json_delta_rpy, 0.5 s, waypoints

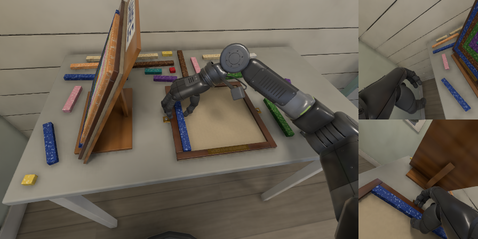R 500 -133 825, 2 18 -98, 10 98 18, 34, tips 14 22 124, 24 71 125, 7 71 125, -10 41 61, -22 40 55. L 482 311 973, 0 -4 -100, -98 -19 1, 34, tips 15 -22 124, 24 -71 125, 6 -71 125, -10 -40 66, -22 -39 60. Base. Head -16 41. Camera 171 -22 1232, 59 -21 -78, -27 -96 5

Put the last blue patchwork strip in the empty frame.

{"right": {"position": {"x": -0.9, "y": -10.5, "z": 31.6}, "rotation": {"roll": -0.3, "pitch": -0.1, "yaw": -2.2}, "thumb": {"thumb_x": 0.7, "thumb_y": 0.7, "thumb_z": 0.0}, "index": {"index_x": 0.0, "index_y": 0.2, "index_z": 0.0}, "middle": {"middle_x": 0.0, "middle_y": 0.7, "middle_z": 0.0}, "ring": {"ring_x": 0.0, "ring_y": -0.2, "ring_z": 4.2}, "little": {"little_x": 0.0, "little_y": -0.4, "little_z": 2.6}}, "left": {"position": {"x": 120.2, "y": -71.1, "z": -43.2}, "rotation": {"roll": -2.0, "pitch": -1.0, "yaw": -9.3}, "thumb": {"thumb_x": 0.1, "thumb_y": 0.5, "thumb_z": 0.5}, "index": {"index_x": 0.0, "index_y": -0.1, "index_z": 0.5}, "middle": {"middle_x": 0.8, "middle_y": -0.3, "middle_z": 0.5}, "ring": {"ring_x": 0.0, "ring_y": 0.0, "ring_z": 0.1}, "little": {"little_x": 0.4, "little_y": 0.0, "little_z": -0.7}}}
